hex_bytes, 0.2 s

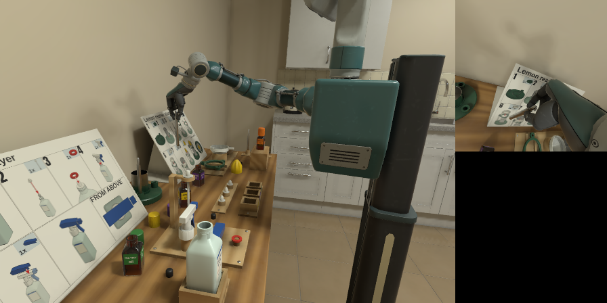R -200 152 1033, 0 100 -1, -82 0 57, 1, tips 15 35 124, 16 57 125, 7 45 63, -10 43 56, -22 42 51. Base. Camera 420, 1 27 96, 100 -3 0

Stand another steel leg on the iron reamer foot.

A538728047F87F6734FFF800800800800800800800800800800800800800800800800800800
